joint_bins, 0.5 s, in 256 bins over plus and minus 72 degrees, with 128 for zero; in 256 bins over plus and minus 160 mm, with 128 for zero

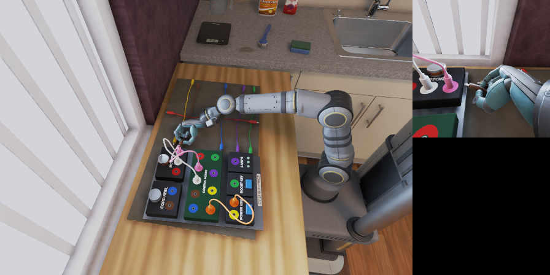R joints 18 15 10 94 45 30 -4, 607 12 924, 26 62 -74, 92 -39 0, 0, tips 14 31 90, 15 50 91, 5 37 55. Torso joints 356. Base. Camera 448 507 1623, 9 -61 -79, -99 -14 -1

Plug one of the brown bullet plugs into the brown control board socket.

128 128 128 127 127 129 129 0 128 128 128 128 128 128 128 129 126 128 128 128 128
